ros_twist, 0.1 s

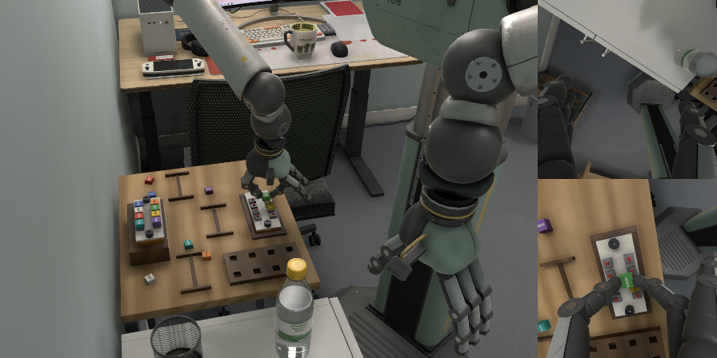R 320 -188 882, -14 -21 -97, -81 58 -1, 13, tips 0 -16 145, 23 92 138, 0 14 147, -23 91 138. L 484 309 1095, 0 0 -100, 0 -100 0, 126, tips 0 76 145, 23 -74 147, 0 -74 147, -23 -74 147. Camera 935 525 1629, -53 -60 -60, -76 65 1

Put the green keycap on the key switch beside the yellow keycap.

right_twist: {linear: {x: -0.013, y: -0.006, z: 0.001}, angular: {x: 0.00, y: 0.00, z: 0.00}}
right_gripper: {position: 0.000}
right_thumb: {thumb_x: 0.000, thumb_y: 0.000, thumb_z: 0.000}
right_index: {index_x: 0.000, index_y: 0.000, index_z: 0.000}
right_middle: {middle_x: 0.000, middle_y: 0.000, middle_z: 0.000}
right_ring: {ring_x: 0.000, ring_y: 0.000, ring_z: 0.000}
left_twist: {linear: {x: 0.000, y: 0.000, z: 0.000}, angular: {x: 0.00, y: 0.00, z: 0.00}}
left_gripper: {position: 0.126}
left_thumb: {thumb_x: 0.000, thumb_y: 0.000, thumb_z: 0.000}
left_index: {index_x: 0.000, index_y: 0.000, index_z: 0.000}
left_middle: {middle_x: 0.000, middle_y: 0.000, middle_z: 0.000}
left_ring: {ring_x: 0.000, ring_y: 0.000, ring_z: 0.000}
